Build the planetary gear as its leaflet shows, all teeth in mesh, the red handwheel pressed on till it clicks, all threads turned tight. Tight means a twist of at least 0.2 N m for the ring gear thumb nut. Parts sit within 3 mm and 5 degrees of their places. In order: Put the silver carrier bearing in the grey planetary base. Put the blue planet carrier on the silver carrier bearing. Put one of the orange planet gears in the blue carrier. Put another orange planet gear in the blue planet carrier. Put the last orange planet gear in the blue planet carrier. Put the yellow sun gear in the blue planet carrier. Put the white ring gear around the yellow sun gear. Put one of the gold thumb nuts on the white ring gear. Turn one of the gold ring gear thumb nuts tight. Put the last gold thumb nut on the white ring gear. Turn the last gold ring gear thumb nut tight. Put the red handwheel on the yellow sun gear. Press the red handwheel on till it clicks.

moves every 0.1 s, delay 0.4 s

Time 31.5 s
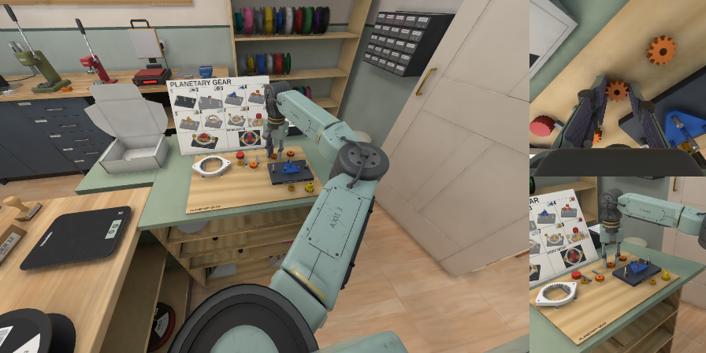C546 R508619398500600500587500450032e547567317

R506477492500502500500
R515476481500504500500
R522478473500504500500
R524479470500504500500
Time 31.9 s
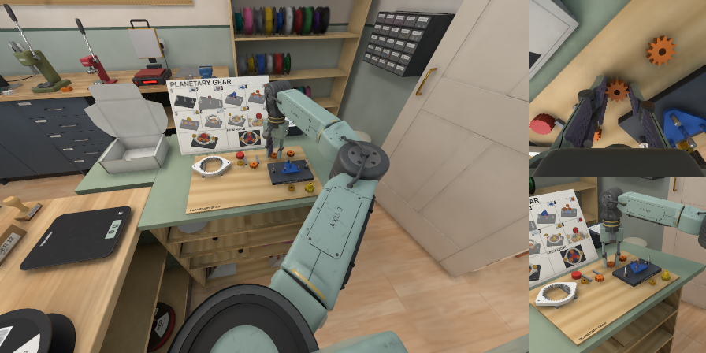C546 R508617398500600500587500450031e546567317

R520484474499504500494
R514491482499503500500
R508495489
R505498494499501500500
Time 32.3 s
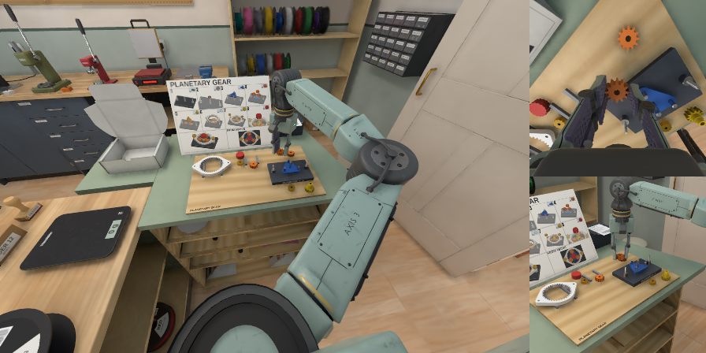C546 R515607389500600501584500446031e553562311

R502499497
hold
R501500500
R501500500
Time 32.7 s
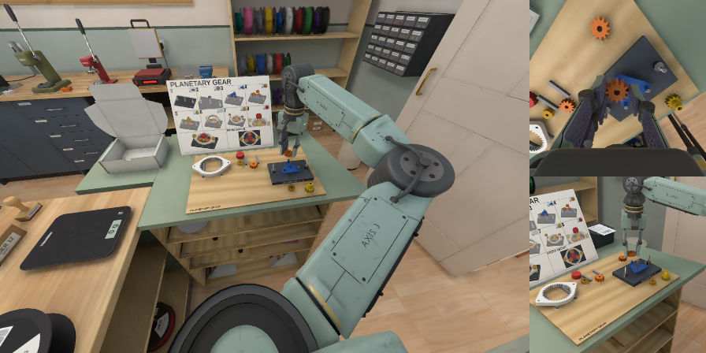C546 R521603382500600501582500443031e560559303

hold
hold
R500505500
R500510501500501500500
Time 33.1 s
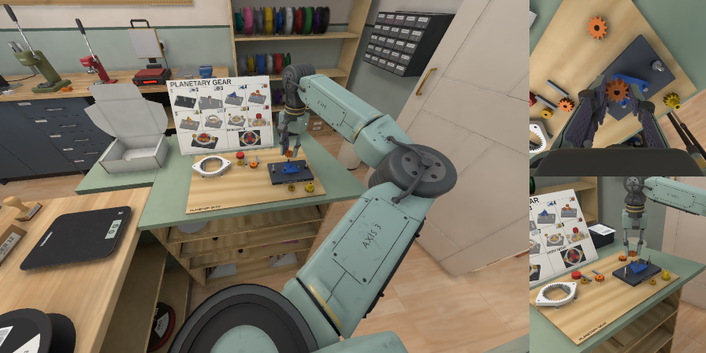C546 R521602382500600500582500443031e560559302

R500511501
R500509500
R500507500
R500506500
R500508500
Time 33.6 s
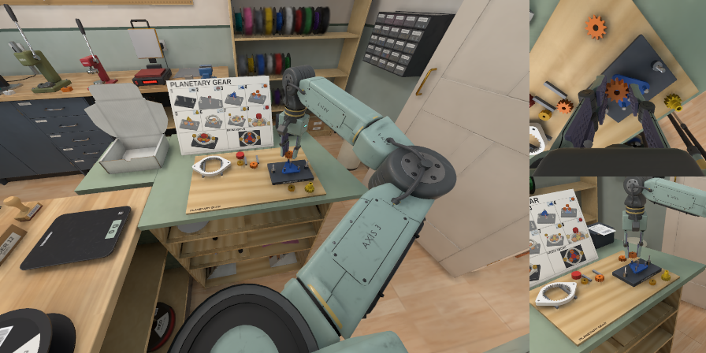C546 R521605382500600500582500442031e560560302

R500510499
R500509500
R500506500
hold
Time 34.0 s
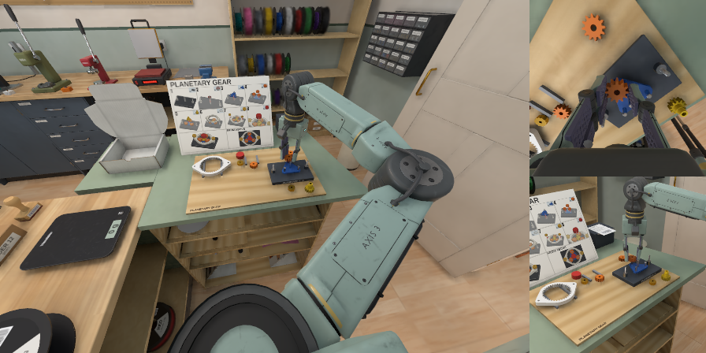C546 R521608382500600500581500442031e561562302

hold
hold
hold
R500501500500500500510
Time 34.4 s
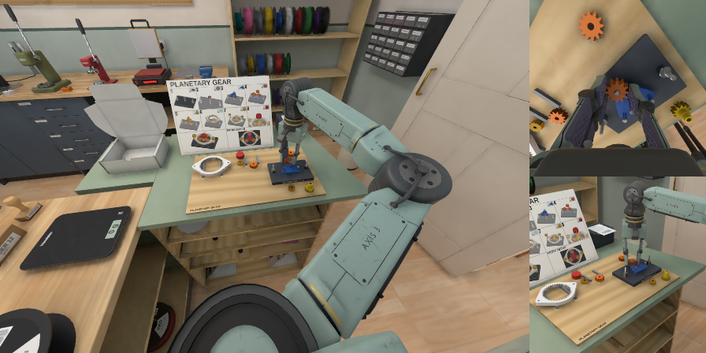C546 R521612382500600500581500442031e562563302

R500501500500500500508
hold
hold
hold
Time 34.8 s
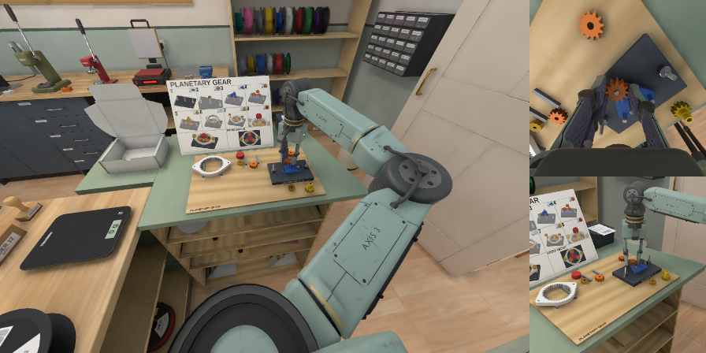C546 R521612382500600500581500442031e562563302

hold
hold
hold
hold
hold
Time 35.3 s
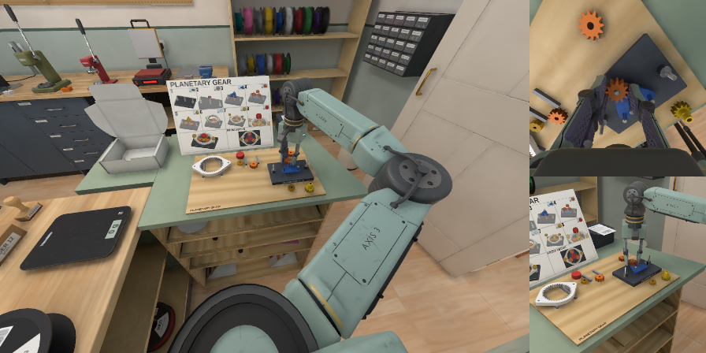C546 R521612382500600500581500442033e562563302

R500492503503499500500
R501485506507499499504
R502485509511499497500
R503489512514498497500
R504491513515498497500
